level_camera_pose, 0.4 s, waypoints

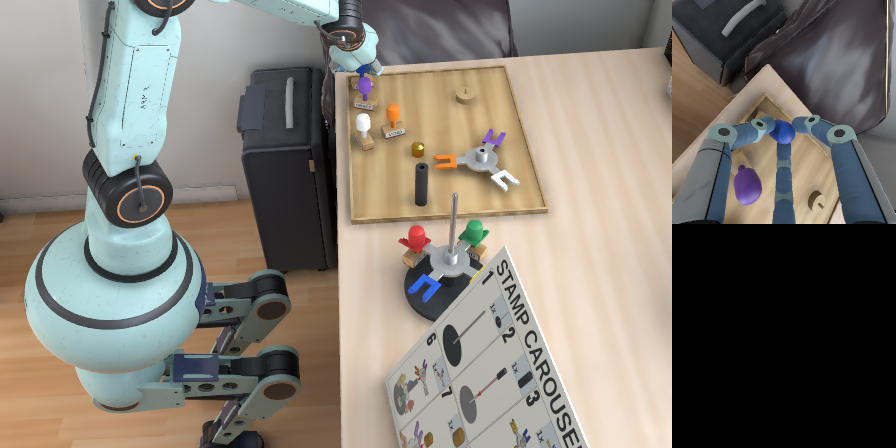R -10 834 1189, 11 80 59, 93 -29 22, 23, tips 0 -20 146, 16 10 147, -17 10 146. Base. Camera 1644, -5 74 67, 100 7 0
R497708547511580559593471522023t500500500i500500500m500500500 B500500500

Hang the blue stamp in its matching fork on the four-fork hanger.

R497695545512581558594472520008t500506498i492495496m507496497
